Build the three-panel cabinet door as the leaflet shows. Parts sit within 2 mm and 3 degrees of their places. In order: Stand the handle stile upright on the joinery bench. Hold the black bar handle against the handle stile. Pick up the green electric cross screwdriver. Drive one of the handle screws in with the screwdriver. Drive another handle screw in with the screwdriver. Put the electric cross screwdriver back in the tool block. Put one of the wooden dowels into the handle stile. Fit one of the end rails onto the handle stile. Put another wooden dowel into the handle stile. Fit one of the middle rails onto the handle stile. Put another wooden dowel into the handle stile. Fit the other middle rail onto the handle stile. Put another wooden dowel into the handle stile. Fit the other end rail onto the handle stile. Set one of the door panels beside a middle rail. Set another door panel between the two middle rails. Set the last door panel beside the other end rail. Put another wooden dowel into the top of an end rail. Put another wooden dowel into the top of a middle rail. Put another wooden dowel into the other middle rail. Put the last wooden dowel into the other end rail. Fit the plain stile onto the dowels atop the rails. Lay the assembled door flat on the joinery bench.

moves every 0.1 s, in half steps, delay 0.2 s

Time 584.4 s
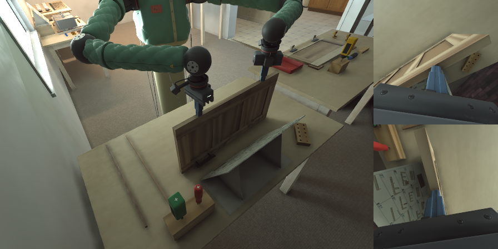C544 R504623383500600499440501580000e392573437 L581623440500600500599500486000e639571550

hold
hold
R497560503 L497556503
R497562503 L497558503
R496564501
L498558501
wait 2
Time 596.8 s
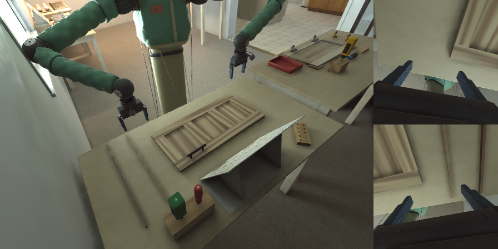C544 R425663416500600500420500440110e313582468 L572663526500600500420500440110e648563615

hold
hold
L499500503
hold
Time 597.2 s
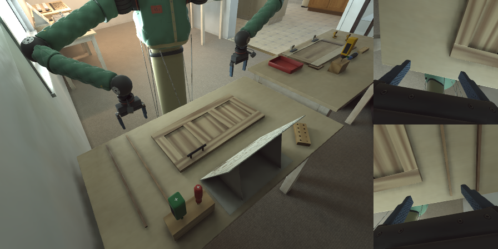C544 R424660416500600500420500440110e312581468 L572660526500600500420500440110e648561617

hold
hold
hold
hold
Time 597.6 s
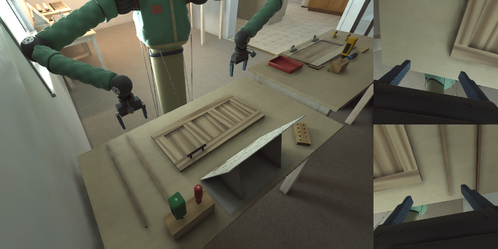C544 R424660416500600500420500440110e312581468 L572660526500600500420500440110e648561617

hold
hold
hold
hold
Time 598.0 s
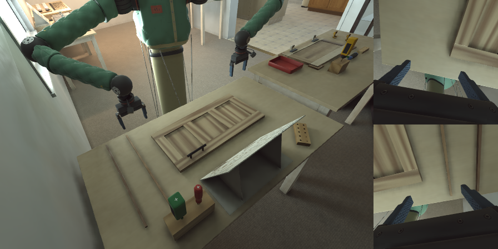C544 R424660416500600500420500440110e312581468 L572660526500600500420500440110e648561617

done
